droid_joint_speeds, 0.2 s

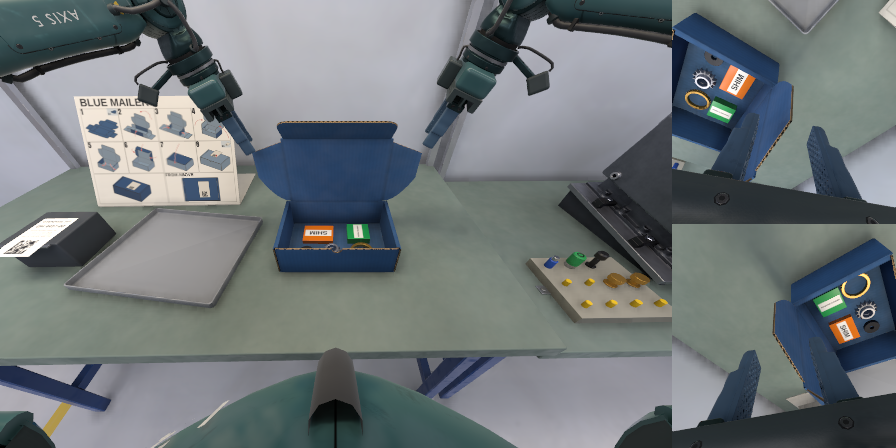R joints 128 37 -114 76 -54 78 -37, 555 -187 251, 20 28 -94, -94 34 -10, 45. L joints 120 36 -106 73 -59 82 -35, 563 181 232, 16 -30 -94, 93 35 4, 45. Torso joints 251. Base. Head 0 41. Camera 114 0 407, 75 0 -66, 0 -100 0

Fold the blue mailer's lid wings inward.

[-0.26, -0.14, 0.01, -0.31, 0.10, 0.09, -0.14, 0.59, 0.00, 0.01, 0.00, 0.01, 0.00, 0.00, 0.00, 0.59, 0.000, 0.000, 0.000, 0.00, 0.00, 0.00]
